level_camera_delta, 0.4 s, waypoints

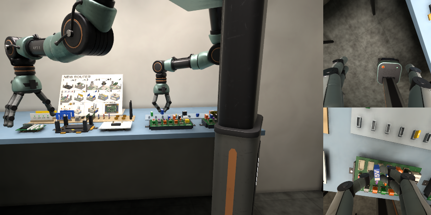R -1 249 1082, 2 100 0, 95 -2 30, 9, tips 0 -13 145, 12 12 146, -12 13 146. L -459 179 678, 0 100 0, 49 0 87, 126, tips 0 75 145, 12 -74 147, -12 -74 147. Base. Camera 334, 0 21 98, 100 1 0

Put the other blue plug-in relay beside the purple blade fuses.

R481521491501527500491t500506498i500496499m500496499 L500500500500500500500 B500500500
